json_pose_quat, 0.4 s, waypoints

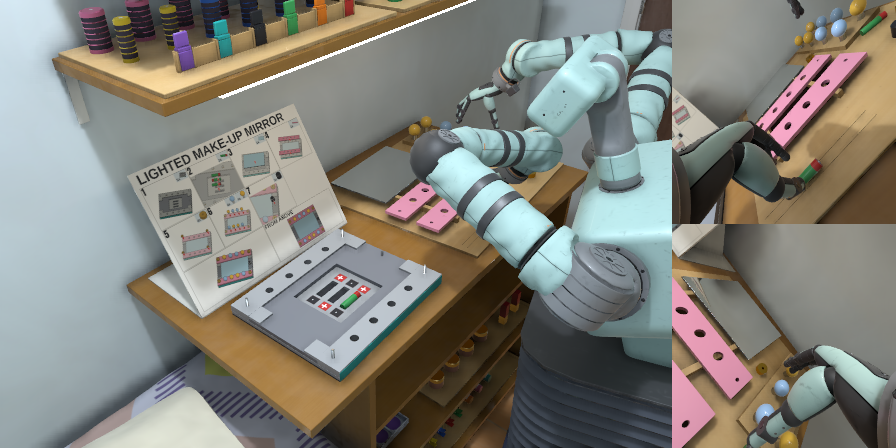R 468 -426 135, 0 0 -100, 100 -8 0, 81, tips 13 -10 103, 18 89 104, 3 90 105. L 366 -166 58, 0 0 -100, -97 24 0, 16, tips 13 -18 104, 13 -58 105, 5 -36 62. Base. Camera 147 934 754, 40 -73 -56, -89 -45 -5
{"right": {"position": [0.468, -0.426, 0.135], "rotation": [0.002, -0.736, -0.677, 0.000], "gripper": 0.081, "thumb": [0.013, -0.010, 0.103], "index": [0.018, 0.089, 0.104], "middle": [0.003, 0.090, 0.105]}, "left": {"position": [0.366, -0.166, 0.058], "rotation": [0.002, -0.618, 0.786, -0.002], "gripper": 0.016, "thumb": [0.013, -0.018, 0.104], "index": [0.013, -0.058, 0.105], "middle": [0.005, -0.036, 0.062]}, "base": [0.000, 0.000, 0.000]}

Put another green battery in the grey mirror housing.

{"left": {"position": [0.365, -0.167, 0.055], "rotation": [-0.001, -0.632, 0.775, 0.002], "gripper": 0.015, "thumb": [0.013, -0.020, 0.104], "middle": [0.005, -0.036, 0.063]}}
